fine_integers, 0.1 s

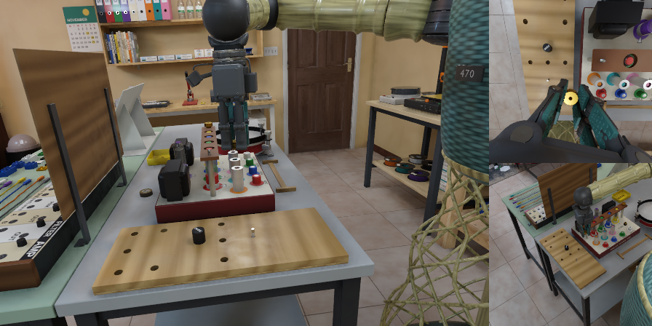R 628 -74 203, 0 0 -100, -26 -97 0, 21. Base. Camera 658 527 361, -7 -94 -33, -99 10 -6
62805,-7450,20270,31105,-4075,-20,2052,0,0,0

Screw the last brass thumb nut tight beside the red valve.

63977,-8595,20789,31328,-1624,-29,1289,-1,0,-1
